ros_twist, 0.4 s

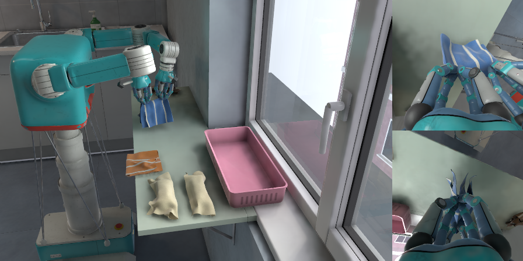R 358 -28 149, 11 4 -99, 39 92 8, 0, tips 0 -6 124, 10 0 124, 0 7 125, -5 0 123. L 437 2 152, -19 -6 -98, -38 -92 13, 2, tips 0 7 124, 8 0 122, 0 -9 123, -9 0 124. Base. Camera 376 -1494 768, 12 88 -47, 99 -14 -1

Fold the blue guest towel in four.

right_twist: {linear: {x: 0.031, y: -0.071, z: 0.003}, angular: {x: 0.01, y: 0.00, z: 0.50}}
right_gripper: {position: 0.000}
right_thumb: {thumb_x: 0.000, thumb_y: 0.000, thumb_z: 0.000}
right_index: {index_x: 0.000, index_y: 0.000, index_z: 0.000}
right_middle: {middle_x: 0.000, middle_y: 0.000, middle_z: 0.000}
right_ring: {ring_x: 0.000, ring_y: 0.000, ring_z: 0.000}
left_twist: {linear: {x: 0.016, y: -0.028, z: 0.004}, angular: {x: 0.01, y: -0.07, z: 0.50}}
left_gripper: {position: 0.000}
left_thumb: {thumb_x: 0.000, thumb_y: 0.000, thumb_z: 0.000}
left_index: {index_x: 0.000, index_y: 0.000, index_z: 0.000}
left_middle: {middle_x: 0.000, middle_y: 0.000, middle_z: 0.000}
left_ring: {ring_x: 0.000, ring_y: 0.000, ring_z: 0.000}
cmd_vel: {linear: {x: 0.000, y: 0.000}, angular: {z: 0.000}}
